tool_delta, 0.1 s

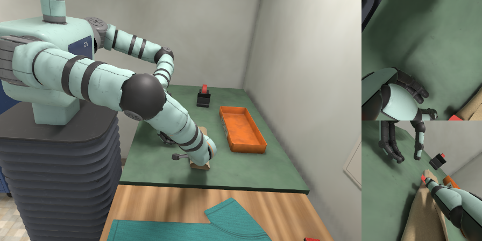R 97 543 672, 4 97 23, 18 -23 96, 26, tips 47 87 62, 23 121 81, 2 130 85. L 14 499 750, 81 57 -11, 57 -82 -7, 20, tips 13 -23 105, 17 -56 105, 3 -56 105. Base. Camera 1357, 3 49 87, 100 -6 0

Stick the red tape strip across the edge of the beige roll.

R500498503503500500485t500500500i500499500m501488512 L500500500500500500501i500500500m500500500 B500500500
